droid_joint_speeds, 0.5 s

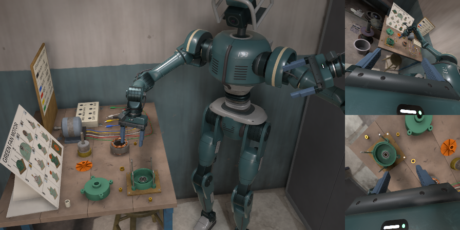R joints 58 28 -48 81 -129 97 15, 579 -189 164, 21 3 -98, 37 -93 5, 70. L joints 14 75 37 107 -47 90 -2, 346 343 506, 39 -81 -43, -72 -56 40, 110. Torso joints 496. Base. Camera 1396 634 973, -69 -51 -51, -60 80 0

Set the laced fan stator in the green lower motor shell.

[-0.65, 0.63, 0.28, 0.59, -0.14, -0.50, 0.40, 0.00, 0.00, 0.01, 0.00, -0.01, 0.01, 0.00, 0.00, 0.00, -0.002, 0.000, 0.000, 0.000]
